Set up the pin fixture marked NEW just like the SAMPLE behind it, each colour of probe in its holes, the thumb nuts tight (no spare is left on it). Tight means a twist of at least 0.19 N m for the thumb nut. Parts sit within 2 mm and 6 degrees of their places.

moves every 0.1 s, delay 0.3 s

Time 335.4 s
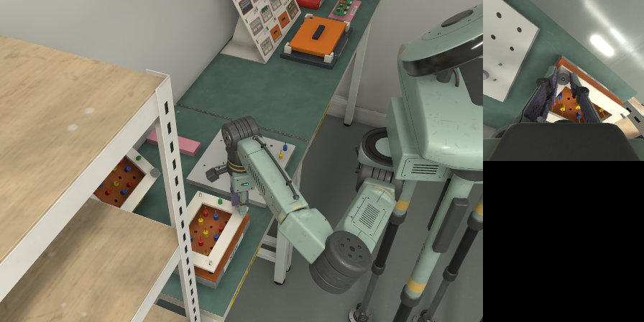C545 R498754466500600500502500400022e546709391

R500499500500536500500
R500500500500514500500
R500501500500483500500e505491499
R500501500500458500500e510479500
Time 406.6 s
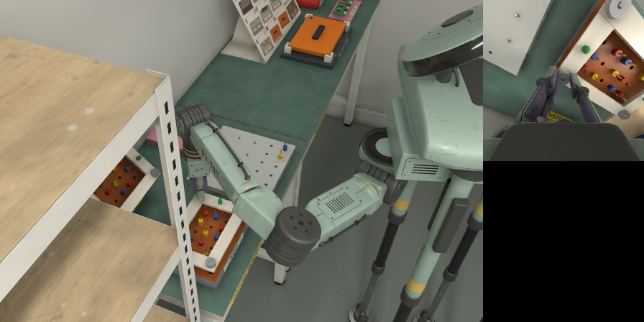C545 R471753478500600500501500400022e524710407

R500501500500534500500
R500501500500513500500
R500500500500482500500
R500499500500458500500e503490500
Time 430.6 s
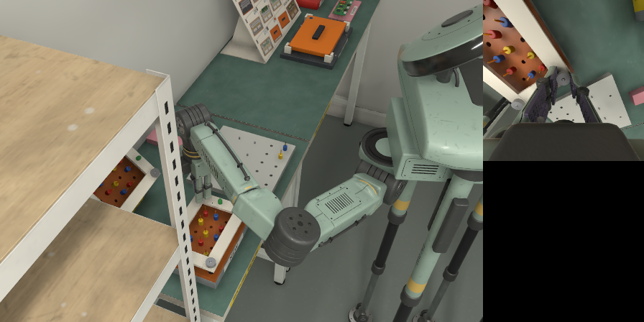C545 R471754479500600500464500593022e524711407

R501500500500555500500e501497500
R501500500500555500500e501498500
R501500500500555500500e499503500
R501500500500555500500e501498500
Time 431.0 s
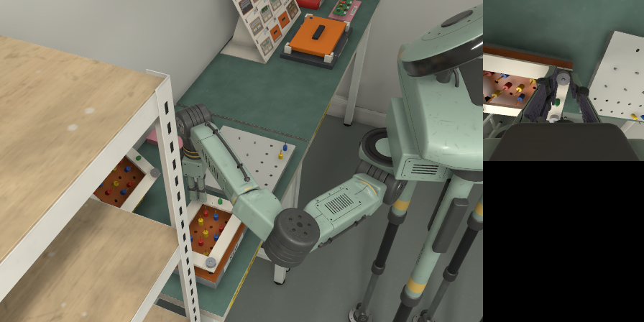C545 R471754479500600500542500591022e524710407

R501500500500555500500e500499500
R501500500500556500500e499503500
R501500499500556500500e501498500
R500500499500554500500e501498500
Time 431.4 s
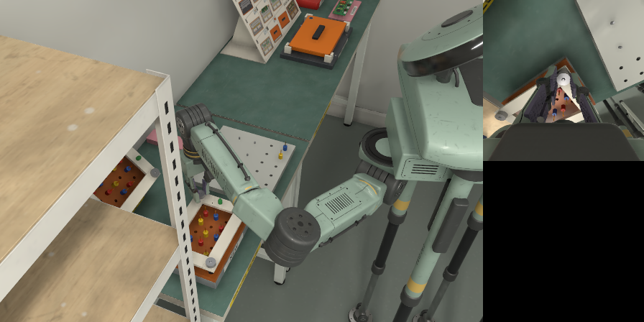C545 R471754479500600500594500534022e524710407

R500500499500543500500
R500500499500534500500e498506500
R500499500500528500500e502494500
R500499500500526500500e503491500
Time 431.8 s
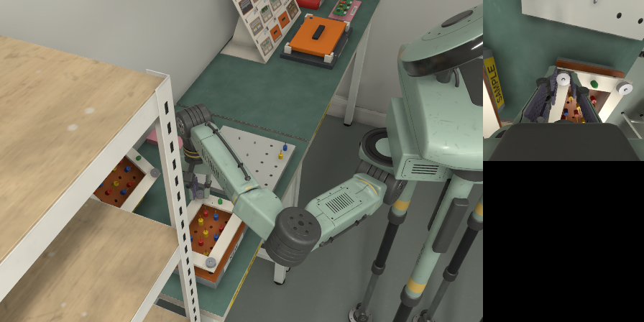C545 R471754479500600500593500463022e524711407

R500500499500527500500
R500499499500527500500e499503500
R500499499500526500500
R500499499500526500500
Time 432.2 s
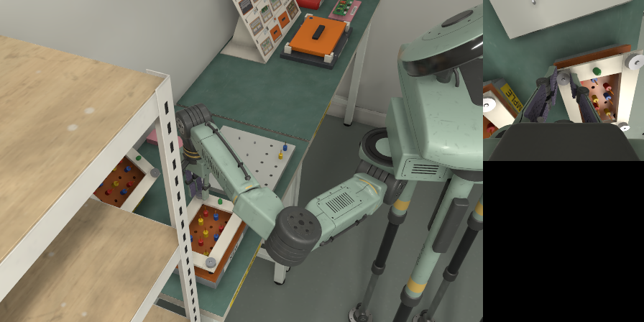C545 R471754479500600500571500430022e524710407

R499500500500521500500e500500500
R500500500500491500500
hold
hold
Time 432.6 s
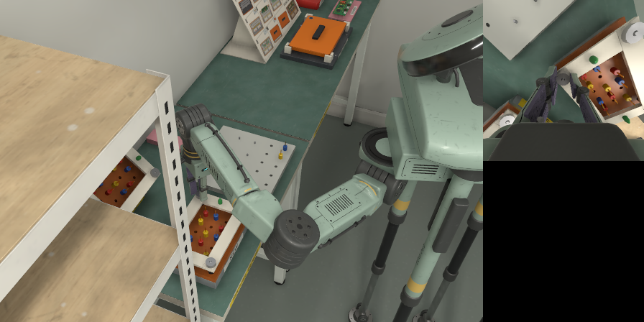C545 R471754478501600500544500410022e524711407

hold
hold
R500500500500498500512
hold
hold
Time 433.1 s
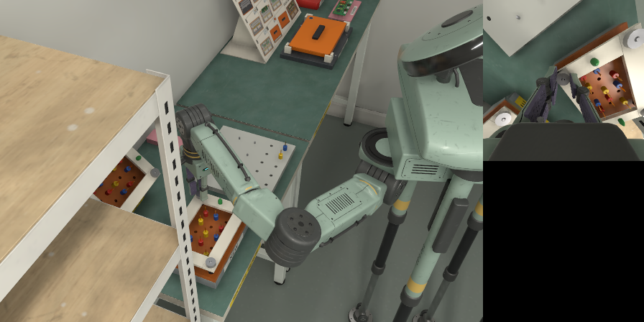C545 R471754479500600500556500417022e524710407

R500500500500500500500
hold
hold
R500496500
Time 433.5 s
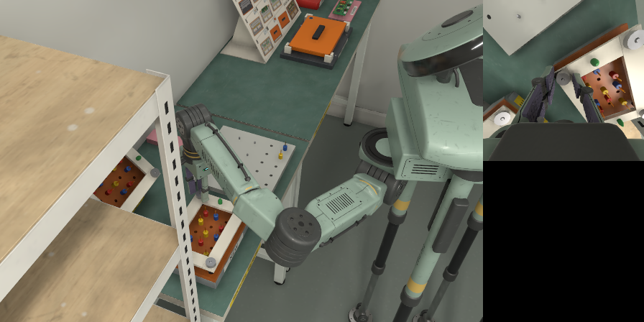C545 R471754478500600500557500418034e524710407

R500489500
R503479497
R507469492
R514466481500500500526
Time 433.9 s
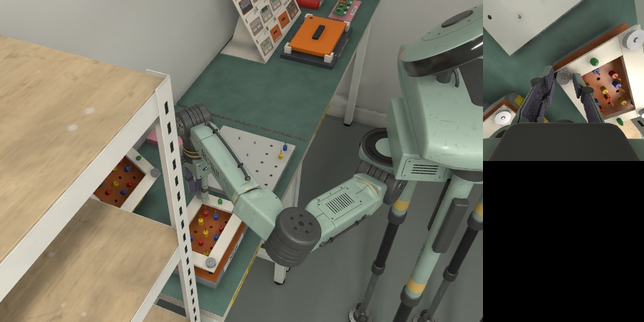C545 R471752478500600500557500418034e524709407

R523470469e531481481
R530478460e545478474
R533481457e548485473
R532483458e543497476
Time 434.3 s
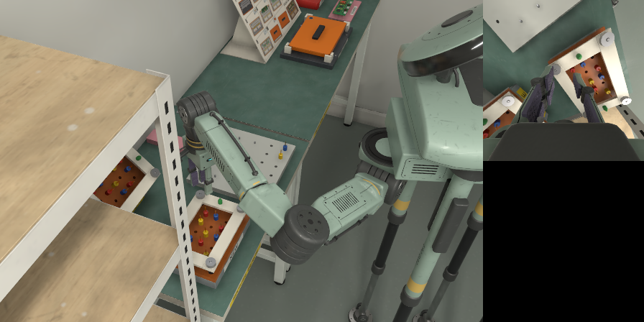C545 R477740471500600501557501418039e531704403

R532483457e544499478
R530485461e546490484
R526487467e541488489
R518490476e528494493
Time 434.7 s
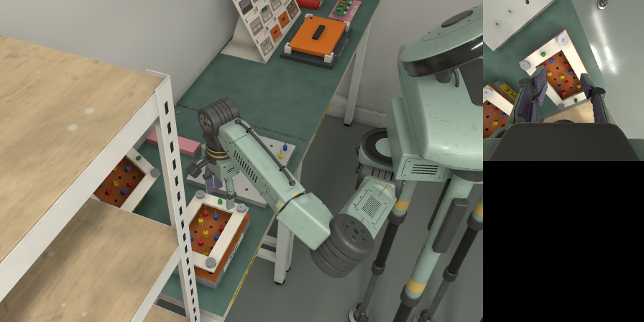C545 R490732453499600501557501418060e550700392

R512494484
R507497492
R503499497
hold
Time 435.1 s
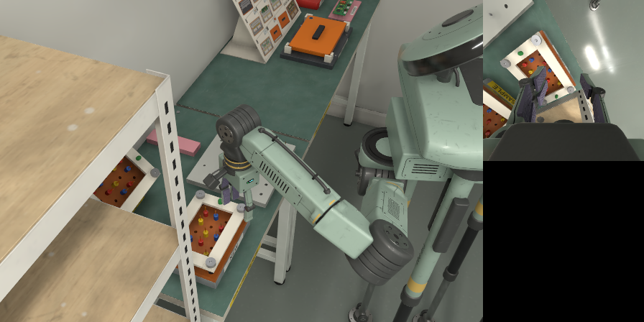C545 R498728443500600501557501418060e564698388

hold
hold
hold
hold
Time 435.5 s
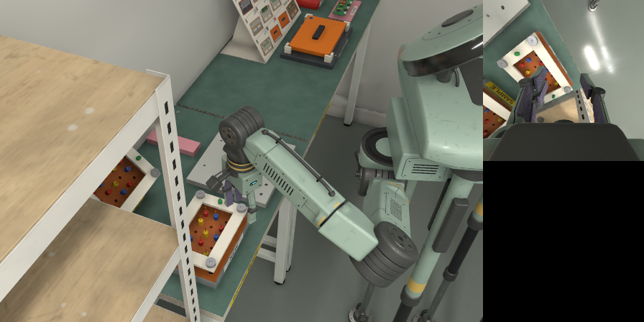C545 R499727442500600501557500418060e564698388

hold
hold
hold
hold
